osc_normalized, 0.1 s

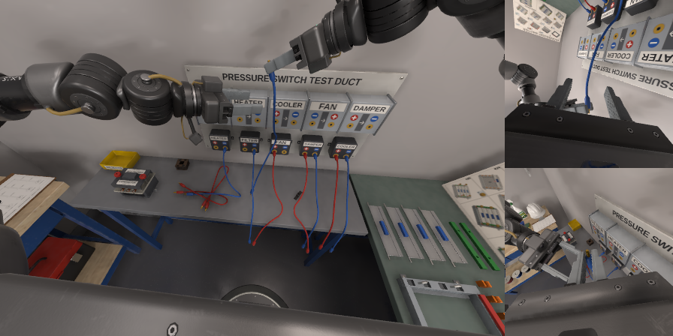R 551 4 1399, 35 78 -52, 91 -42 -2, 12. L 512 51 1333, 49 -84 -23, 87 50 1, 60. Base. Head 6 49. Camera 129 8 1531, 66 7 -75, 10 -100 0

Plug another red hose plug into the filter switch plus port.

[0.000, 0.000, 0.000, 0.000, 0.000, 0.000, 1.00, 0.006, -0.017, -0.001, 0.000, 0.000, 0.000, -0.10, 0.000, 0.000, 0.000, 0.000, 0.000]
